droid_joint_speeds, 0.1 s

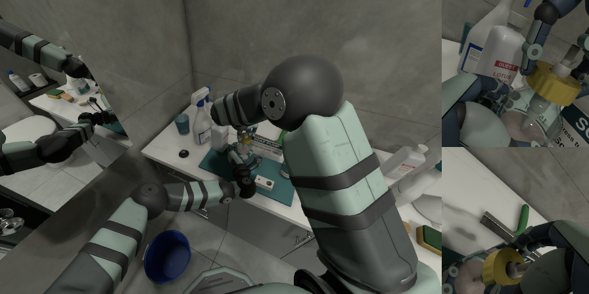R joints 136 -11 13 90 43 -27 50, 570 -208 142, -1 -1 -100, 51 -86 0, 41, tips 15 12 105, 21 64 105, 5 66 105, -8 35 48. L joints 72 -12 67 72 -19 79 -7, 562 -204 82, 68 -68 -25, -71 -71 0, 60, tips 14 -4 105, 19 -77 105, 4 -77 105, -10 -76 102. Torso joints 735. Base. Head -12 48. Camera 132 -17 607, 65 -14 -75, -21 -98 0

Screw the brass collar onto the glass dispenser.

[-0.68, -0.39, -0.44, -1.30, 0.80, -1.49, 0.48, 0.68, 0.000, 0.000, 0.000, 0.000, 0.000, 0.000, 0.000, 0.000, 0.000, -0.005, 0.010, -0.012, 0.00, 0.00, 0.00, 0.00, 0.00, 0.00, 0.00, 0.44, 0.000, 0.000, 0.000, 0.000, 0.000, 0.000, 0.000, 0.000, 0.000, 0.000, 0.000, 0.000, 0.000, 0.000, 0.000, 0.00, 0.00, 0.00]
